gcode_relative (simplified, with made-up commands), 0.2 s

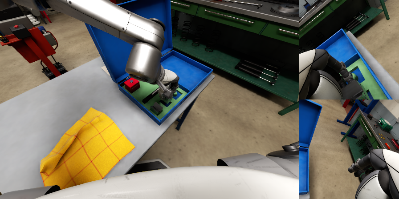R 467 -488 1218, 0 0 -100, 100 0 0, 104, tips 9 -10 133, 25 112 135, 7 113 135, -11 113 131. L 416 -127 889, 0 -1 -100, -60 80 -1, 29, tips 15 -27 134, 26 -72 135, 6 -72 136, -11 -47 60. Base. Head -8 54. Camera 127 -13 1271, 58 -8 -81, -14 -99 0

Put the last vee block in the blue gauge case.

T2 G91 G1 X0.2 Y0.2 Z-4.7 A0.3 B0.0 C0.2 S14.1
T2 M100 (thumb) -1.0 0.0 0.0
